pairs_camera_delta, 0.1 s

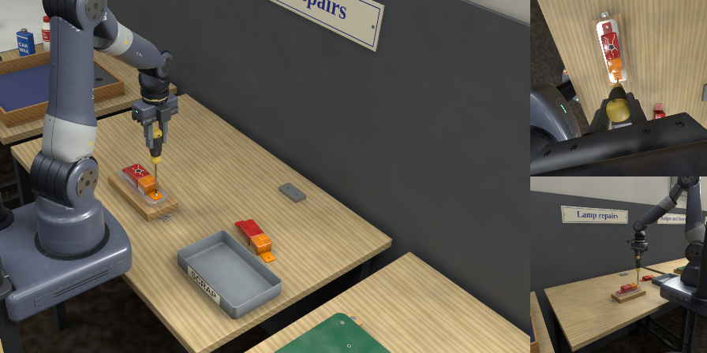R -282 -93 1672, -7 81 58, 71 -36 61, 31. Base. Camera 1136, 8 -82 -57

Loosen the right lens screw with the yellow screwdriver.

position x=-1 y=+6 z=+6 rotation rx=+0.1 ry=-1.6 rz=-1.2 grip=-10 | base forward=+0 left=+0 turn_left=+0.0
